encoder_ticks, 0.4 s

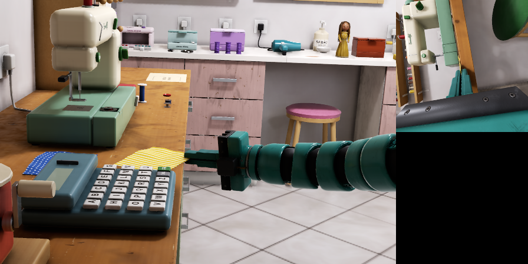R joints 25 -5 -28 21 50 -13 149, 665 19 2, 94 32 -9, -6 -12 -99, 2. Torso joints 664. Camera -125 810 334, 68 -69 -24, -71 -71 4
2334,1988,1733,2282,2613,1900,3745,2,664

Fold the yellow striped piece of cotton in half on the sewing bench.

2254,1998,1745,2296,2627,1913,3612,0,664
